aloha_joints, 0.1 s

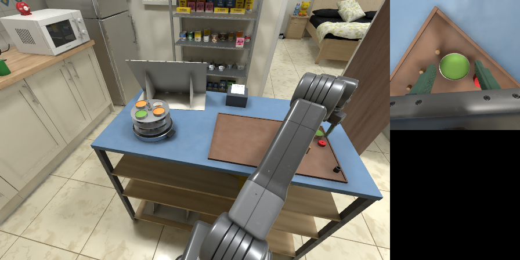R joints 17 66 32 0 82 19, 731 -276 42, 0 0 -100, -59 -81 0, 66. Torso joints 406. Base. Camera -89 30 616, 70 28 -66, 37 -93 0
[0.300, 1.149, 0.564, 0.000, 1.430, 0.326, 0.60, 0.406, 0.000, 0.000, 0.000]

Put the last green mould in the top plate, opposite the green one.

[0.300, 1.160, 0.575, 0.000, 1.407, 0.326, 0.60, 0.406, 0.000, 0.000, 0.000]
